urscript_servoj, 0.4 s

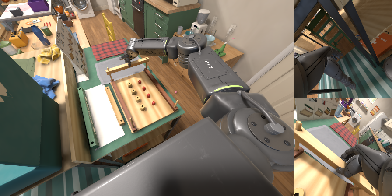R joints 88 30 -106 63 67 -42 49, 709 -202 960, 5 2 -100, 100 -1 5, 20, tips 13 22 104, 20 55 106, 5 55 105, -8 36 47, -19 35 43. L joints -64 54 -13 117 -49 -29 97, 141 321 716, 0 0 -100, -100 0 0, 81, tips 13 10 103, 18 -89 104, 3 -90 105, -11 -90 102, -24 -88 86. Torso joints 766. Base. Camera 116 -33 1431, 50 -26 -83, -47 -88 0
servoj([1.5296, 0.5258, -1.8576, 1.0909, 1.1711, -0.7300, 0.8583]) # right
rq_move(192) # right
set_thumb([0.013, 0.022, 0.104]) # right
set_index([0.020, 0.055, 0.106]) # right
set_middle([0.005, 0.055, 0.105]) # right
set_ring([-0.008, 0.036, 0.047]) # right
set_little([-0.019, 0.035, 0.043]) # right
servoj([-1.1230, 0.9393, -0.2208, 2.0442, -0.8598, -0.5095, 1.6942]) # left
rq_move(0) # left
set_thumb([0.013, 0.010, 0.103]) # left
set_index([0.018, -0.089, 0.104]) # left
set_middle([0.003, -0.090, 0.105]) # left
set_ring([-0.011, -0.090, 0.102]) # left
set_little([-0.024, -0.088, 0.086]) # left
set_torso([0.766])
set_base([0.000, 0.000, 0.0000])

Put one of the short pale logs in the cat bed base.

servoj([1.5147, 0.5213, -1.8581, 1.0817, 1.1605, -0.7177, 0.8640]) # right
rq_move(239) # right
set_thumb([0.017, 0.057, 0.088]) # right
set_index([0.017, 0.035, 0.097]) # right
set_middle([0.004, 0.038, 0.097]) # right
set_ring([-0.008, 0.035, 0.047]) # right
set_little([-0.018, 0.035, 0.043]) # right
set_base([0.000, 0.000, -0.0002])
